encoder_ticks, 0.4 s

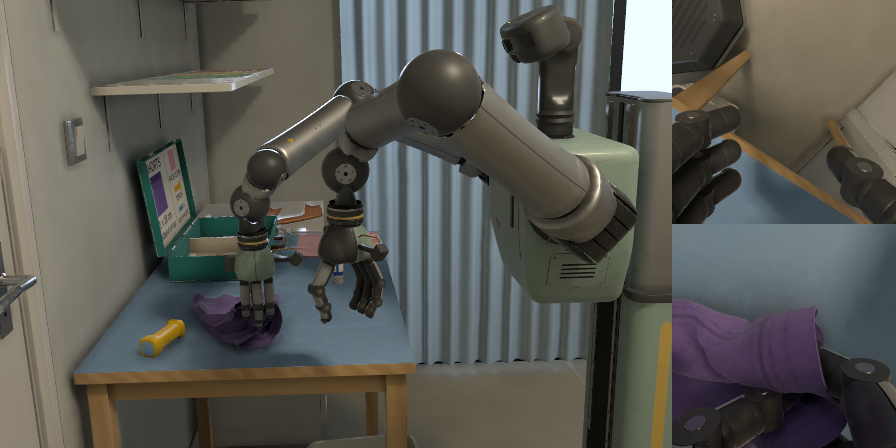R joints 116 8 -128 79 -65 31 60, 604 -89 840, 0 -6 -100, -16 99 -6, 0, tips 0 3 139, 23 -5 141, 0 18 149, -23 -7 140. L joints 131 32 -112 124 -71 27 35, 433 129 932, 3 0 -100, 82 57 3, 54, tips 0 37 145, 23 -35 147, 0 -35 147, -23 -35 147. Torso joints 588. Base. Camera 439 1238 1352, 0 -97 -24, -100 0 -3
3371,2135,593,2946,1312,2397,2729,0,0,3,139,23,-5,141,0,18,149,-23,-7,140,3542,2409,769,3458,1239,2355,2443,54,0,37,145,23,-35,147,0,-35,147,-23,-35,147,588,0,0,2048

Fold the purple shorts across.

3387,2140,591,2945,1299,2410,2715,0,0,18,128,23,-8,139,0,-10,138,-23,-9,139,3541,2409,769,3458,1239,2355,2443,53,0,36,145,23,-35,147,0,-35,147,-23,-35,147,588,0,0,2048
